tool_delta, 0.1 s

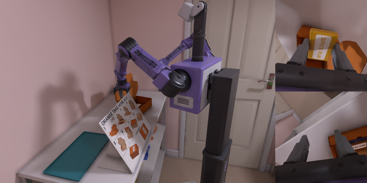R 184 491 1393, 0 100 0, -63 0 -78, 60. L -113 494 1238, 9 98 17, -88 0 47, 54. Base. Camera 671, -1 34 94, 100 4 0

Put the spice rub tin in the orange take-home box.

R500500500500500500500 L444496528500500503490 B500500500
